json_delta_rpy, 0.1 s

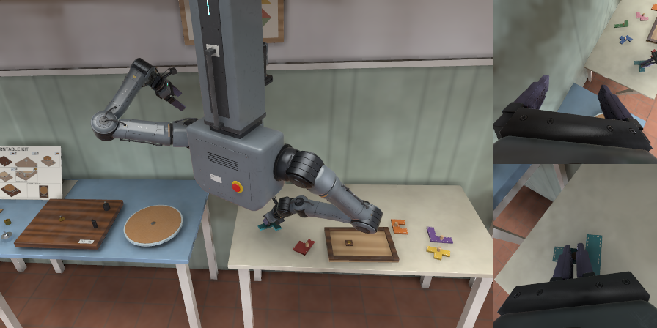R 229 44 88, 18 59 -79, 96 -29 0, 13. L 241 522 600, 61 -19 -77, -60 -75 -29, 94. Base. Camera -918 -750 1333, 66 51 -55, 58 -81 -6

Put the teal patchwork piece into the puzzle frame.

{"right": {"position": {"x": 5.5, "y": -14.6, "z": 0.3}, "rotation": {"roll": 0.0, "pitch": 0.1, "yaw": -3.6}, "grip": 0.00}}
